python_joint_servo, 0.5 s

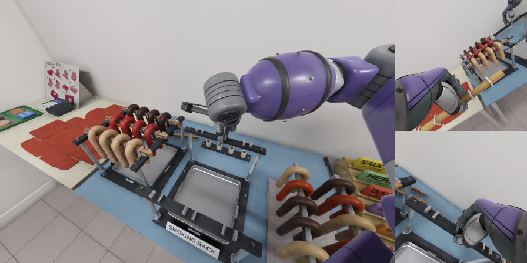R joints 133 55 -104 133 64 -105 120, 443 -231 1012, 1 -4 -100, 69 -72 4, 16, tips 15 29 125, 24 60 126, 7 60 126, -10 42 56. L joints 129 75 -84 79 115 -78 -39, 517 400 1118, 4 -4 -100, -71 71 -6, 8, tips 15 -33 124, 24 -56 125, 6 -55 125, -11 -43 56. Torso joints 422. Base. Camera 169 -31 1313, 71 -28 -65, -37 -93 0
right.servo_j([2.317, 0.954, -1.814, 2.323, 1.108, -1.838, 2.094])
right.gripper.move(0.016)
right.move_thumb(0.015, 0.029, 0.125)
right.move_index(0.024, 0.060, 0.126)
right.move_middle(0.007, 0.060, 0.126)
right.move_ring(-0.010, 0.042, 0.056)
left.servo_j([2.260, 1.305, -1.458, 1.385, 2.012, -1.355, -0.675])
left.gripper.move(0.008)
left.move_thumb(0.015, -0.033, 0.124)
left.move_index(0.024, -0.056, 0.125)
left.move_middle(0.006, -0.055, 0.125)
left.move_ring(-0.011, -0.043, 0.056)
torso.move(0.422)
base.move(0.000, 0.000, 0.000)

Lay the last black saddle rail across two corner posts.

right.servo_j([2.318, 0.954, -1.813, 2.323, 1.110, -1.839, 2.093])
right.gripper.move(0.029)
right.move_thumb(0.015, 0.022, 0.125)
right.move_index(0.024, 0.069, 0.126)
right.move_middle(0.007, 0.069, 0.126)
right.move_ring(-0.010, 0.041, 0.060)
left.gripper.move(0.000)
left.move_thumb(0.015, -0.041, 0.122)
left.move_index(0.023, -0.053, 0.124)
left.move_middle(0.006, -0.050, 0.123)
